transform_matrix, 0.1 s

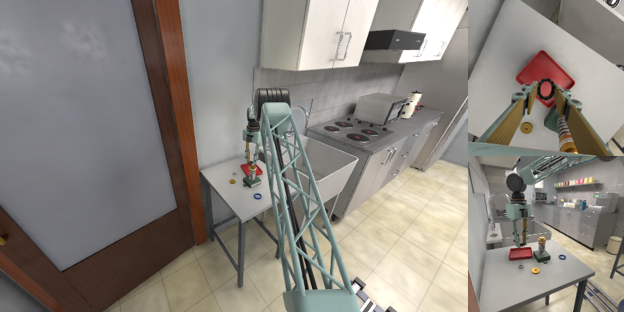R 914 -538 96, -1 1 -100, -91 -41 1, 41. Camera 56 161 780, 73 -47 -51, -54 -84 0
matrix: 0.407 -0.913 -0.014 0.914 -0.913 -0.407 0.009 -0.538 -0.014 0.009 -1.000 0.096; gripper: 0.041

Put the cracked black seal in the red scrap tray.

matrix: 0.407 -0.913 -0.001 0.918 -0.913 -0.407 -0.001 -0.542 0.000 0.001 -1.000 0.071
